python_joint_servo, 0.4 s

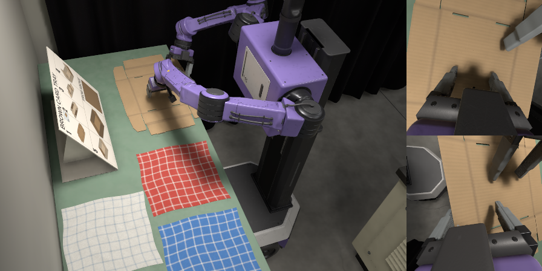R joints 108 134 57 138 -67 -76 -74, 298 -362 17, 32 43 -84, 93 3 37, 94. L joints 95 -19 69 67 -59 -53 6, 402 -276 19, 1 -43 -90, -100 -3 0, 76. Torso joints 682. Base. Camera 706 937 1185, -26 -60 -75, -94 33 7
right.servo_j([1.887, 2.347, 0.991, 2.405, -1.167, -1.327, -1.288])
right.gripper.move(0.094)
left.servo_j([1.655, -0.333, 1.196, 1.170, -1.024, -0.921, 0.113])
left.gripper.move(0.076)
torso.move(0.682)
base.move(0.000, 0.000, 0.000)

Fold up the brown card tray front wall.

right.servo_j([1.891, 2.330, 1.005, 2.399, -1.150, -1.331, -1.278])
left.servo_j([1.629, -0.349, 1.184, 1.141, -1.028, -0.922, 0.092])
base.move(0.000, 0.000, 0.001)
